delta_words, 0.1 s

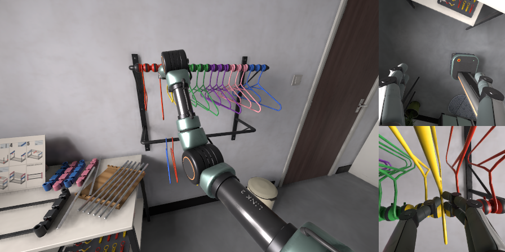R -100 35 695, -22 20 95, -97 -3 -22, 1, tips 0 -10 145, 12 8 147, -12 9 147. L -494 290 -36, 1 100 0, 87 0 50, 126, tips 0 75 145, 12 -74 147, -12 -74 147. Base. Head -30 23. Camera 642, 0 39 92, 100 0 0

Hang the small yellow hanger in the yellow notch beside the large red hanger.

R left 6 down 7 away 21 tipaway 0 close 1t500506497i500495498m500495498 L right 0 tipaway 0 B500500500
